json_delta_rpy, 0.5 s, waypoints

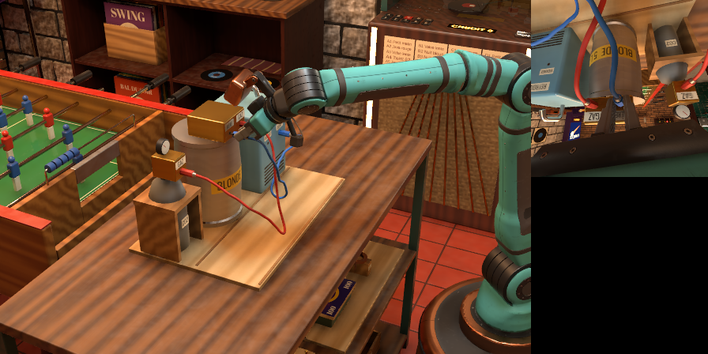R 627 496 278, 76 0 -65, -12 98 -14, 15. Camera -278 1702 1029, 49 -71 -50, -83 -56 -2

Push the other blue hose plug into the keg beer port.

{"arm": {"position": {"x": 14.0, "y": -0.9, "z": -0.6}, "rotation": {"roll": 17.2, "pitch": 1.4, "yaw": 0.3}, "grip": 0.00}}
